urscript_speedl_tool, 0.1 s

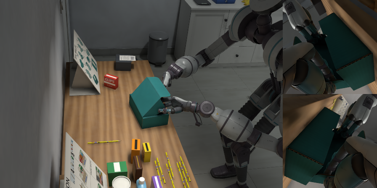R 102 1034 1592, -96 7 -26, 26 -6 -96, 2, tips 21 44 153, 30 64 153, 6 67 154. L 170 1034 1387, -92 7 -38, 39 5 -92, 0, tips 21 -46 152, 29 -64 154, 5 -68 153. Base. Camera 1147, 4 56 83, 100 -7 0

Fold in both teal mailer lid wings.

speedl(in_tool([0.000, 0.000, 0.000, 0.00, 0.00, 0.00]), a=5) # right
rq_move(241) # right
set_thumb([-0.001, -0.028, 0.001]) # right
set_index([0.000, 0.022, 0.000]) # right
set_middle([-0.001, 0.035, 0.002]) # right
speedl(in_tool([0.000, 0.000, 0.000, 0.00, 0.00, 0.00]), a=5) # left
rq_move(255) # left
set_thumb([0.000, 0.000, 0.000]) # left
set_index([0.000, 0.000, 0.000]) # left
set_middle([0.000, 0.000, 0.000]) # left
set_base([0.000, 0.000, 0.00])
